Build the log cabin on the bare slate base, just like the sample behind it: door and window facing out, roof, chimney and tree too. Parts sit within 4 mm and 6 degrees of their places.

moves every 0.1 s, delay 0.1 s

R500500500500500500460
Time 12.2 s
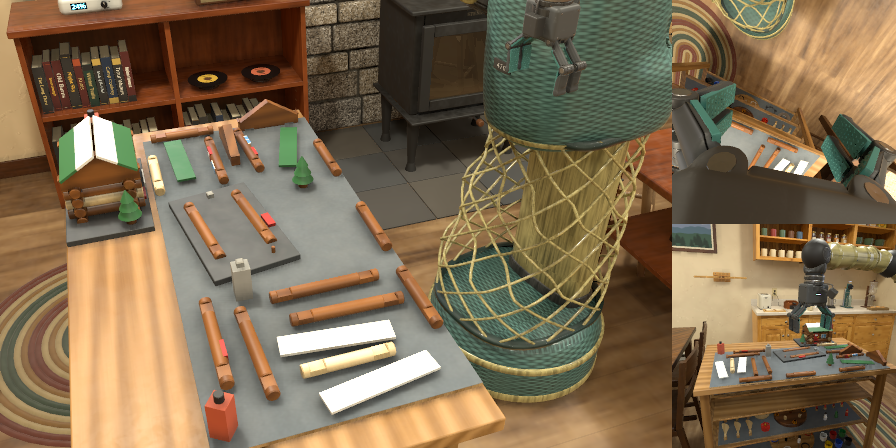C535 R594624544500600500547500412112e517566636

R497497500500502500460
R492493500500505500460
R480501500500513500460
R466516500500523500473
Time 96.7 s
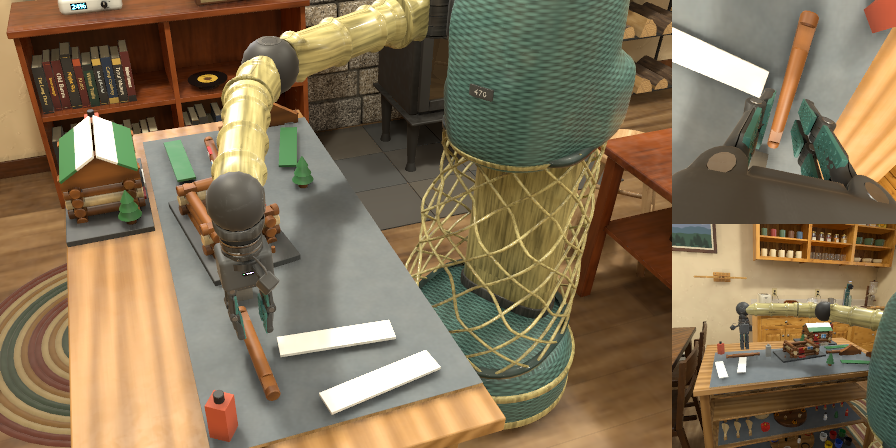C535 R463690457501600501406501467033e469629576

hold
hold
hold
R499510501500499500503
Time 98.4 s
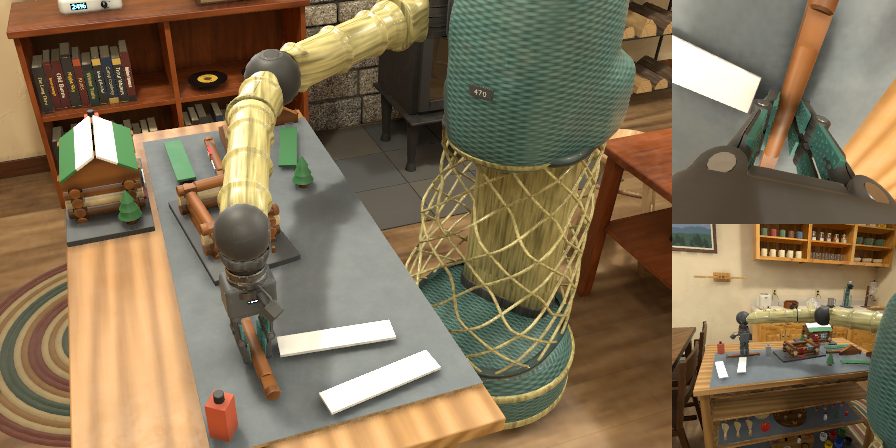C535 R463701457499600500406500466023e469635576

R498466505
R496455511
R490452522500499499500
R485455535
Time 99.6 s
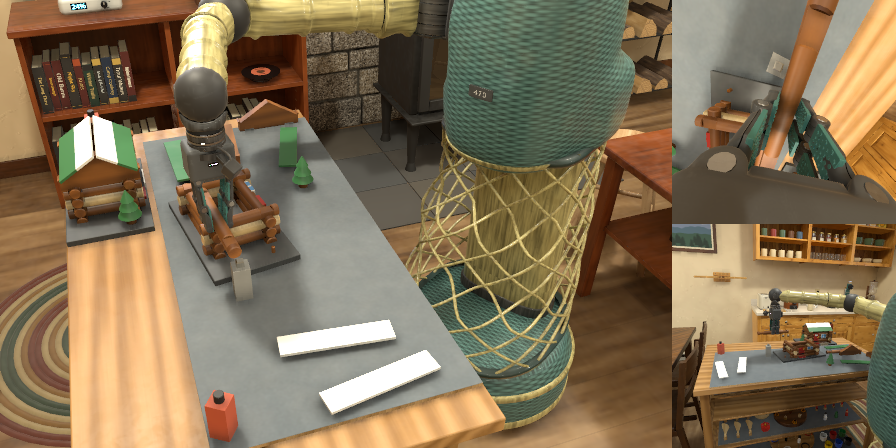C535 R442668509499600499408499460022e438619629

R476505559501498499500e484506558
R476508557501498500500
R478513553501498500500
R481516546501498500500
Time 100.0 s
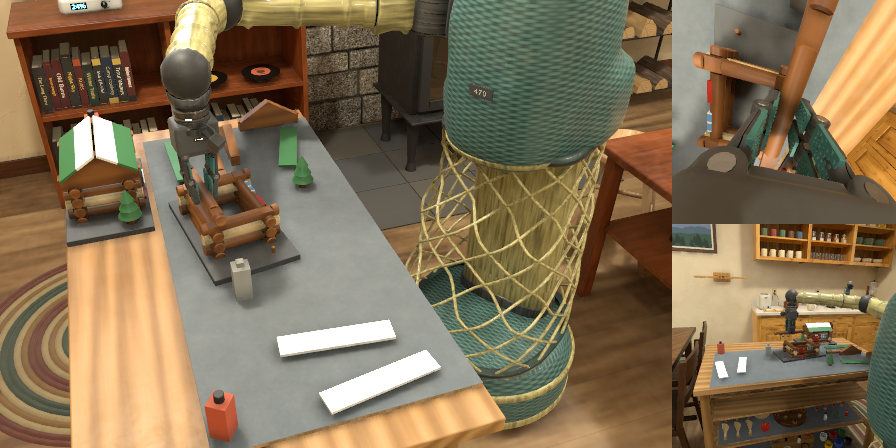C535 R434671532499600499410499457022e434620648

R487517531
R494515515
R498509505
hold
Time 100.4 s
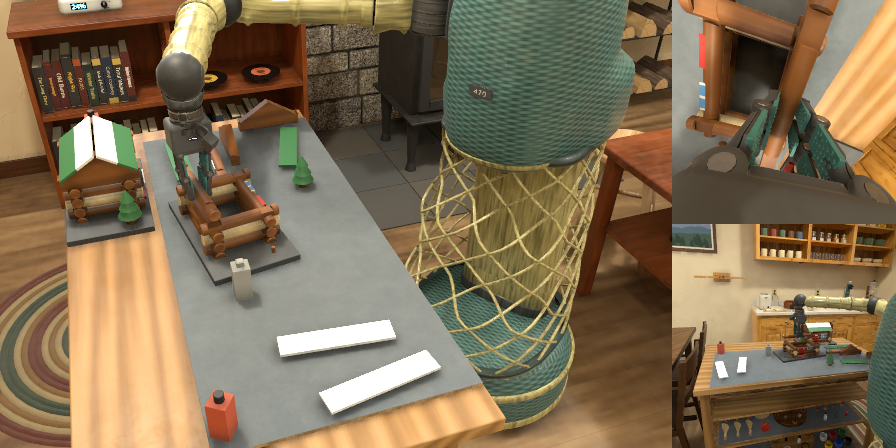C535 R429678543500600500410500456022e433623663

hold
hold
R501506500500499499500
R502511501e500508501
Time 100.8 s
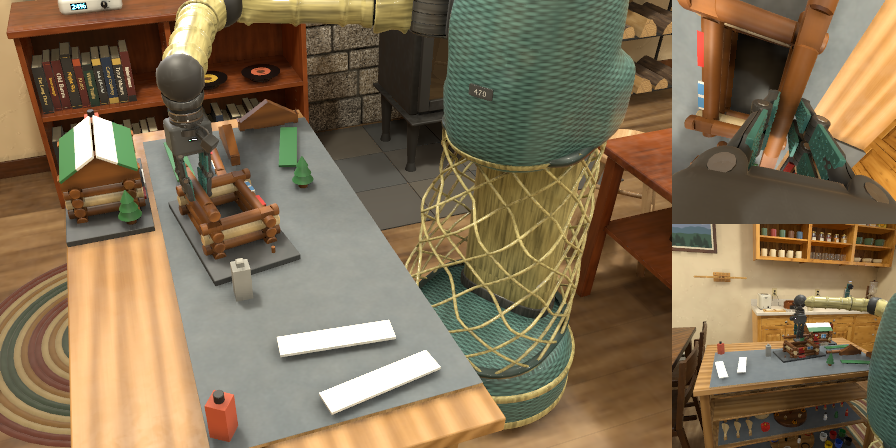C535 R429679544500600500410500456022e433623663

R501512501e499509502
R500509500
R501507500
R502508500
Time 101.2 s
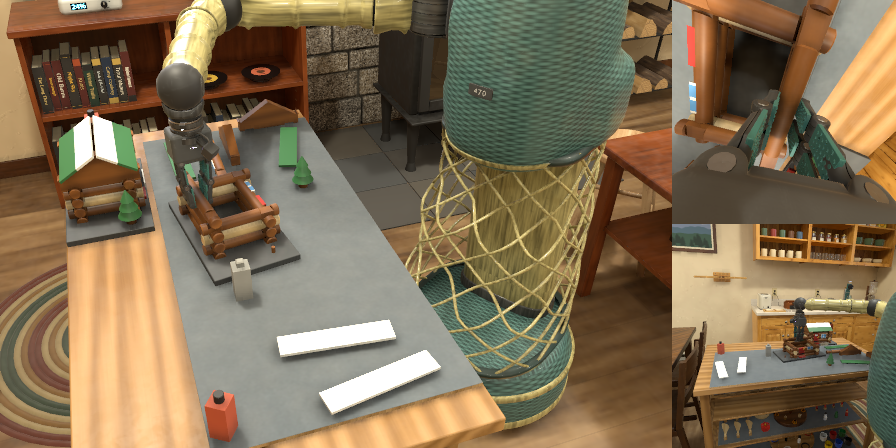C535 R429684544501600500411501455022e432626663

R500503500
hold
hold
R500500500499500500513
hold
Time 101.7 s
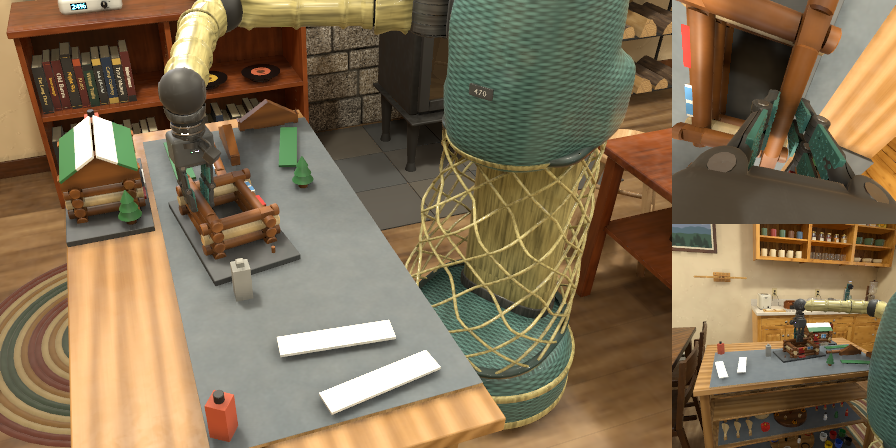C535 R429684544500600500410500456022e432626663

hold
R501500499
R501495499
R501486500500501500500
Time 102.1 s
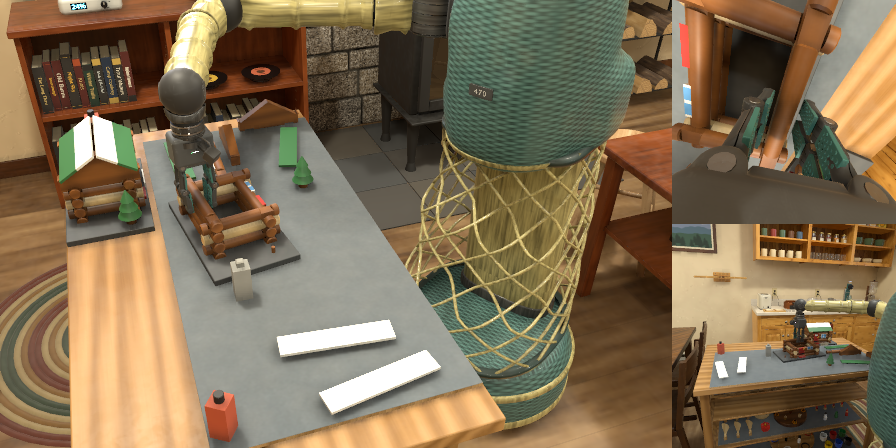C535 R429684544500600500410500455036e432626664

R500474504500506500500
R500463510500514500500
R500462516500523501500
R500471522500530501500e500493520
